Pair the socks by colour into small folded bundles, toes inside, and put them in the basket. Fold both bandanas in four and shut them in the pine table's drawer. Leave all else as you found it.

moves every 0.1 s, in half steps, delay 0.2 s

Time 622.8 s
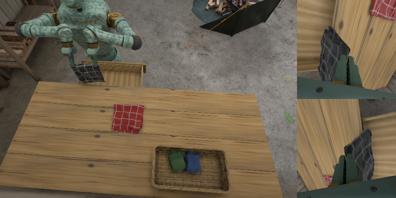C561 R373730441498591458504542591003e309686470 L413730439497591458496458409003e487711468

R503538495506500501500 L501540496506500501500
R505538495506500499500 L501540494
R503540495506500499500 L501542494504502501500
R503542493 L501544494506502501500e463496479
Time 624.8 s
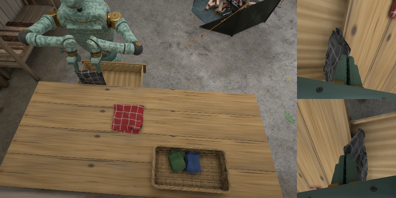C561 R373749442498594466505534594003e309697467 L413749440498594466495465406003e487725468

hold
hold
hold
hold
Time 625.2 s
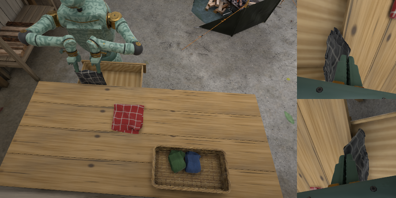C561 R373749442498594466505534594003e309697467 L413749440498594466495465406003e487725468

hold
hold
hold
hold
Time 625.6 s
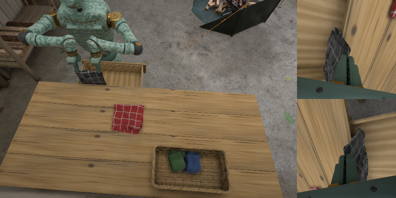C561 R373749442498594466505534594003e309697467 L413749440498594466495465406003e487725468

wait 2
R500510482502500500500 L499512484504500501500
R501518471506500501500e451522508 L497520472506500501500
R500524469508500500500e453522507 L496526470508500500500
R501524475506500501500 L497526476506502501500
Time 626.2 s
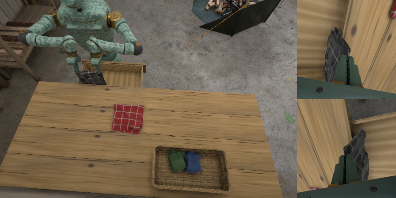C561 R373750440498595468505532595003e309700466 L413751438498595468496468405003e486726468

R501524485504500499500 L499526486506502501500
R502526491506500499500 L498526492506500501500
R502526500506500499500 L500528500506500501500
R504526509506500501500 L502528510506500501500
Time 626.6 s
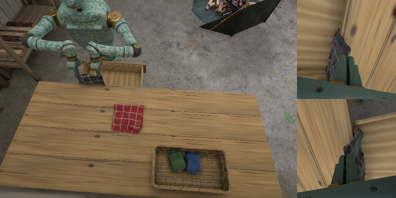C561 R372755437498596471505529596003e309703465 L412755435498596472495472404003e484729467

R504528520506500501500 L502530522506500501500
R505530527508500500500 L502532530508500500500
R505532534508500498500 L503534534508500500500
R505532536508500498500 L503534536509500502500e477490486
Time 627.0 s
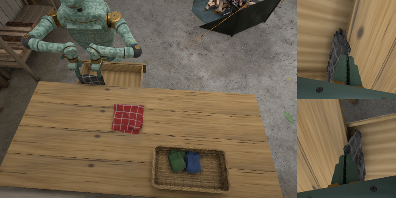C561 R373760441498597475505525597003e309706465 L412760439499597475495475403003e485731468

R505532538510500500500 L503534536511502502500
R505532536512500500500 L503534536512502500500
R505534538512500500500 L503536538512500500500
R506536540512500500500 L502538542512500500500
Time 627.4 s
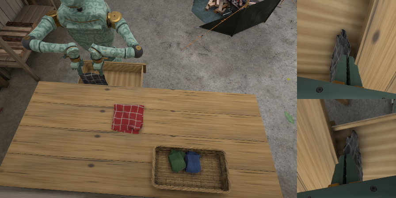C561 R373767451499598482505518598003e308709465 L413767448499598482495482402003e487734471

R506536542512500500500 L502538540513500502500
R505536538512500500500 L503538538513500502500
R505536536512500500500 L503538536513500502500
R505536534512500500500 L503540534512500500500
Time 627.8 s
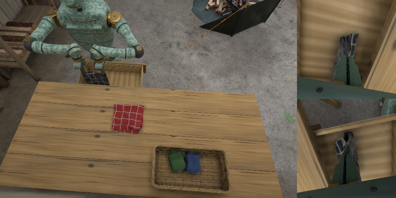C561 R373773460500600490505510599003e308712465 L413774458499600490495490401003e489737473

R504538532510500500500e457526510 L502540530512500500500e465506478
R504538530510500500500 L501538528513500502500
R503538528512500500500 L501540528513500502500
R503538528512500500500 L502542530513500502500
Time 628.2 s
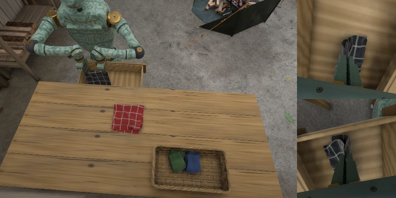C561 R374780467500600497505503600003e308716464 L414780464500600497495497400003e489740474

R505540527512500500500 L502542530512500500500
R505542527512500500500 L501542528512500500500
R504544530512500500500 L501544528513500502500
R504546530510500500500 L502548530513500502500
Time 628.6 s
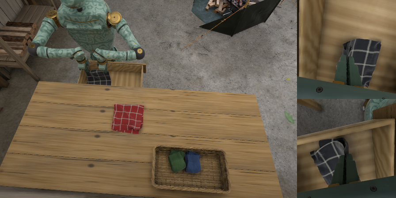C561 R374787473500600506505494600003e308722465 L414788471500600505495505400003e490745477

R504546532510500500500 L504548532512500500500
R504546530512500500500 L504548530510500500500e467526490
R503546526512500500500 L501546526513500502500e466528492
R504542520512500500500 L500544522513500502500
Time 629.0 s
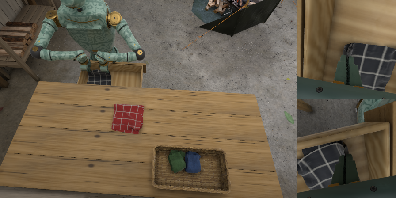C561 R374797482500599514505486599003e309731466 L414797479501599514495514401003e490752481

R505536515510500500500 L501538516510500500500
R504532511508500498500 L502534512508500500500
R503528506506500499500 L501530506508500500500
R500524502506500501500 L501526504508500500500
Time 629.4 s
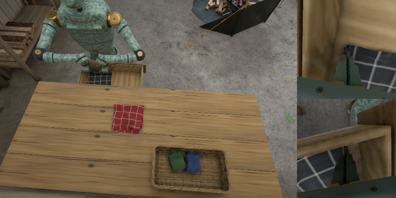C561 R375804486501598521505479598003e309738467 L415805484501598521495521402003e490757484

R502518500
L502510498
L502506498
hold
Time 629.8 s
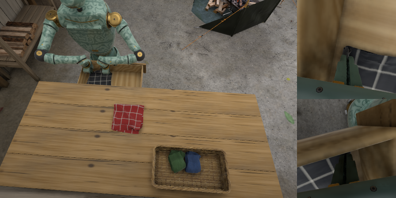C561 R375807487501597524505476597003e309740468 L415807484501597524495524403003e489758485

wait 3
R501504496502500500500
L502504498
hold
L502506498
